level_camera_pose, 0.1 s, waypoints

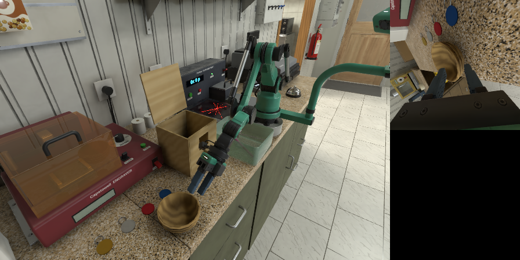R -12 403 370, -53 72 -44, 56 69 46, 34. Camera 469, -2 52 86, 100 4 0
R497601342447572456556569546034

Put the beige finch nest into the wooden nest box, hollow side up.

R494608340
